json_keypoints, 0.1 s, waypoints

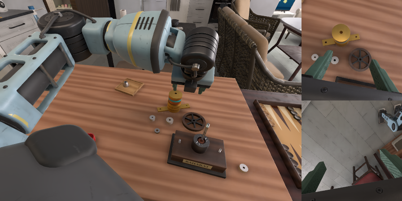R 14 -526 1052, 0 0 -100, 0 100 0, 110. L 579 211 989, 46 22 -86, 44 -90 1, 76. Base. Head 40 42. Camera 186 54 1296, 57 47 -67, 64 -77 0
{"right": {"points": [14.0, -526.1, 1172.0, 13.9, -591.4, 1052.2, 13.9, -461.4, 1051.8]}, "left": {"points": [523.9, 184.7, 1092.1, 599.8, 168.0, 988.9, 557.4, 253.7, 988.2]}, "base": [0.0, 0.0, 0.000], "head": [0.692, 0.733]}

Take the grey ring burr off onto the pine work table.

{"right": {"points": [14.0, -527.1, 1172.6, 14.0, -592.2, 1052.7, 14.0, -462.2, 1052.6]}, "left": {"points": [472.5, 144.0, 1104.7, 539.2, 109.9, 1001.6, 526.5, 194.6, 1001.0]}, "head": [0.690, 0.734]}
